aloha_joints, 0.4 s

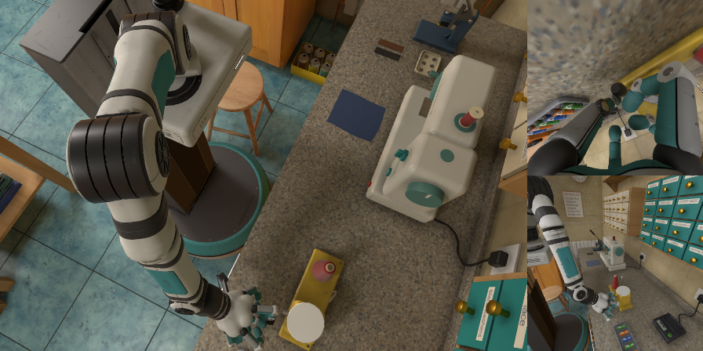R joints 58 55 109 -77 -36 24, 477 -391 54, 67 0 -74, 74 0 67, 22, tips 0 3 145, 26 -9 108, 16 21 108, -16 22 108, -25 -8 108. Torso joints 881. Camera 452 -336 1013, -14 30 -94, 90 43 0
[1.006, 0.959, 1.896, -1.342, -0.625, 0.424, 0.14, 0.000, 0.003, 0.145, 0.026, -0.009, 0.108, 0.016, 0.021, 0.108, -0.016, 0.022, 0.108, -0.025, -0.008, 0.108, 0.881]

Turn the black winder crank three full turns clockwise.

[0.945, 1.002, 1.974, -1.117, -0.651, 0.221, 0.14, 0.000, -0.004, 0.148, 0.026, -0.009, 0.108, 0.016, 0.022, 0.109, -0.015, 0.022, 0.108, -0.026, -0.008, 0.109, 0.881]
